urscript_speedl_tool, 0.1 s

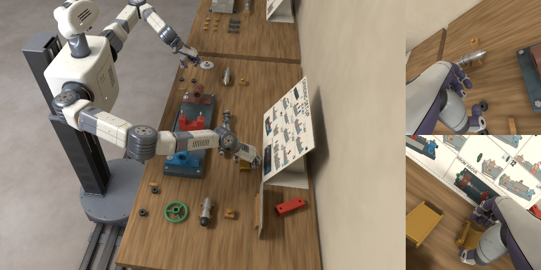R 183 1116 871, 1 99 11, 100 -1 -3, 58, tips 14 10 125, 21 83 126, 4 84 125, -13 84 122, -27 83 111. L -63 1014 1408, 0 100 -1, -98 0 -21, 19, tips 17 -23 107, 17 -71 108, 6 -43 75, -10 -40 66, -21 -39 59. Base. Camera 1145, 0 74 68, 100 0 0

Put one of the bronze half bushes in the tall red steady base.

speedl(in_tool([0.005, 0.006, 0.023, 0.00, 0.00, 0.00]), a=5) # right
rq_move(100) # right
set_thumb([0.000, 0.000, 0.000]) # right
set_index([0.000, 0.000, 0.000]) # right
set_middle([0.000, 0.000, 0.000]) # right
set_ring([0.000, 0.000, 0.000]) # right
set_little([0.000, 0.000, 0.000]) # right
speedl(in_tool([0.000, 0.000, 0.000, 0.00, 0.00, 0.00]), a=5) # left
rq_move(204) # left
set_thumb([0.000, 0.000, 0.000]) # left
set_index([0.000, 0.000, 0.000]) # left
set_middle([0.000, 0.000, 0.000]) # left
set_ring([0.000, 0.000, 0.000]) # left
set_little([0.000, 0.000, 0.000]) # left
set_base([0.000, 0.000, 0.00])
